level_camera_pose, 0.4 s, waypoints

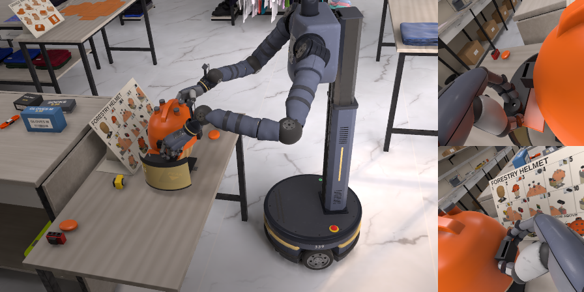R -244 938 1621, -23 43 -88, -97 0 25, 29, tips 16 25 124, 25 69 125, 8 69 125, -10 43 56, -22 42 51. L -268 965 1322, -20 97 17, 92 13 36, 28, tips 16 -25 124, 24 -68 126, 6 -68 125, -9 -40 59, -22 -41 53. Base. Camera 1163, -5 58 81, 100 9 0
R439734655477543412403500525029t500500500i500500500m500500500r500500500l500500500 L433741581480597517592513536028t500500500i500500500m500500500r500500500l500500500 B500500500

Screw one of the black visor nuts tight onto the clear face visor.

R439734655477542412403500525014t505544479i496475491m498478491r500499500 L433741581474597500552513585019t499495500i499505500m500504500r499500507l501502506
